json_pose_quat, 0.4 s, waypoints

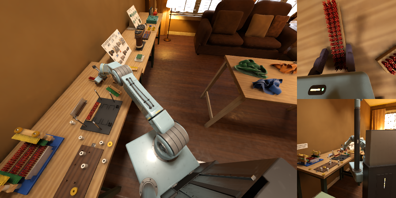R 833 224 818, 48 43 -76, 67 -74 0, 48. Camera 4 150 1465, 52 -28 -81, -47 -88 0
{"arm": {"position": [0.833, 0.224, 0.818], "rotation": [0.125, -0.877, -0.336, -0.321], "gripper": 0.048}}

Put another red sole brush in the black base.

{"arm": {"rotation": [0.125, -0.877, -0.336, -0.320], "gripper": 0.007}}
